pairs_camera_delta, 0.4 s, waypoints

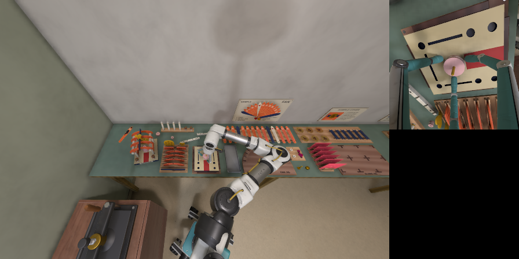R 89 206 998, -3 50 87, -71 60 -37, 55, tips 0 -34 199, 29 17 199, -29 17 199. Base. Head -59 53. Camera 964, 0 -60 -80

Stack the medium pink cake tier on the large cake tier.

position x=-13 y=-22 z=-18 rotation rx=-0.1 ry=-0.9 rz=-1.2 grip=-6 thumb thumb_x=+0 thumb_y=+4 thumb_z=+0 index index_x=-5 index_y=-3 index_z=+0 middle middle_x=+5 middle_y=-3 middle_z=-1 | base forward=+0 left=+0 turn_left=+0.0 | head pan=+0.1 tilt=+0.0
